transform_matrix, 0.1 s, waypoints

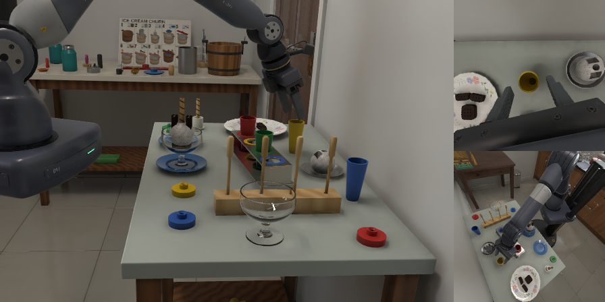R 568 407 116, 34 27 -90, 62 -78 0, 60. Camera 702 -731 395, -25 91 -33, 96 27 4
matrix: 0.703 0.624 0.342 0.568 0.560 -0.782 0.274 0.407 0.438 -0.001 -0.899 0.116; gripper: 0.060

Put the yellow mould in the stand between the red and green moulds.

matrix: 0.703 0.624 0.342 0.571 0.560 -0.781 0.275 0.410 0.439 -0.002 -0.899 0.104
